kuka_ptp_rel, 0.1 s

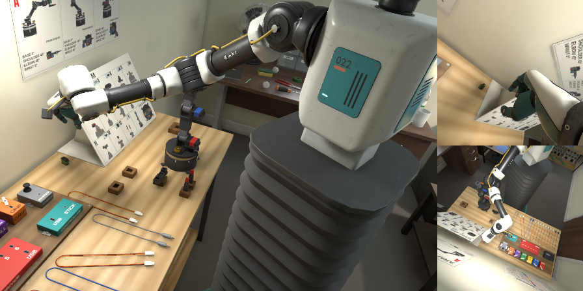R joints -1 51 79 9 -83 59, 302 -669 192, -37 -12 -92, 35 -94 -2, 24, tips 15 19 124, 15 74 125, 6 44 74, -10 40 66, -22 39 59. Torso joints 450. Base. Camera 649 204 758, -65 -53 -55, -71 69 17

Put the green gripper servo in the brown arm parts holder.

PTP_REL {A1 2.85, A2 -1.16, A3 -4.36, A4 -1.46, A5 2.28, A6 -1.83}
GRIP(24.2)
